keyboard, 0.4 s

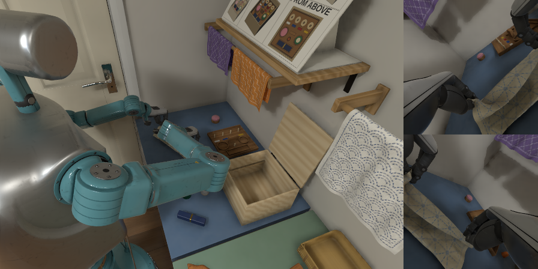R -36 757 778, 11 99 12, 63 -16 76, 0, tips 13 48 121, 22 52 124, 4 56 125. L -177 757 915, 11 99 12, -68 16 -71, 0, tips 13 -47 123, 22 -51 126, 4 -49 126. Base. Camera 807, 1 67 75, 100 -2 0

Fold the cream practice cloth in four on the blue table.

R> a13 r26 s15 i1 l1 L> a16 r23 s18 i1 l1
